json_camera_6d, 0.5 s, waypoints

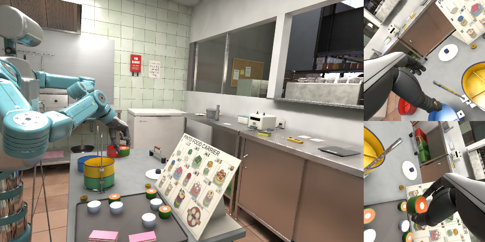R -239 109 874, 24 97 2, 43 -12 89, 27, tips 15 17 124, 15 74 125, 6 45 63. L -415 40 1105, -4 98 20, -86 7 -51, 81, tips 15 1 124, 21 -95 125, 4 -95 125. Base. Camera 1279, 6 -99 -16
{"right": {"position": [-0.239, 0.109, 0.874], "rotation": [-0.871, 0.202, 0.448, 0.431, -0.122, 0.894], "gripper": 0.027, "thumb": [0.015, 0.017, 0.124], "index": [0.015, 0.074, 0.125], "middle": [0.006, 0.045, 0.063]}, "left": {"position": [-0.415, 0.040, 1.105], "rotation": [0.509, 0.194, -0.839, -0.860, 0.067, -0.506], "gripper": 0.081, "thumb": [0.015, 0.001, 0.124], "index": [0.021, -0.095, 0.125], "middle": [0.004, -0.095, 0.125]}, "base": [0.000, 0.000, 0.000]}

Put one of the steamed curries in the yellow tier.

{"right": {"position": [-0.344, -0.001, 0.977], "rotation": [-0.899, 0.207, 0.387, 0.367, -0.126, 0.922], "gripper": 0.012, "thumb": [0.016, 0.029, 0.122], "index": [0.016, 0.064, 0.123], "middle": [0.006, 0.045, 0.063]}, "left": {"position": [-0.480, 0.173, 1.216], "rotation": [0.480, 0.176, -0.859, -0.877, 0.071, -0.476], "gripper": 0.081, "thumb": [0.015, 0.001, 0.124], "index": [0.021, -0.095, 0.125], "middle": [0.004, -0.096, 0.125]}, "base": [0.000, 0.000, 0.000]}
